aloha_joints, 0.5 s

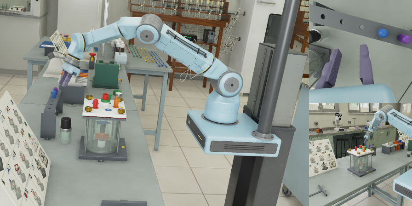R joints -2 58 -35 65 41 64 92, 763 -130 986, 38 18 -91, 41 -91 -1, 35. Torso joints 566. Base. Camera 664 1474 1421, -19 -94 -29, -98 16 12
[-0.027, 1.014, -0.610, 1.142, 0.707, 1.125, 1.606, 0.48, 0.566, 0.000, 0.000, 0.000]

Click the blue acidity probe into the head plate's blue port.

[0.071, 1.141, -0.655, 0.898, 0.690, 1.193, 1.748, 0.48, 0.566, 0.000, 0.000, 0.000]
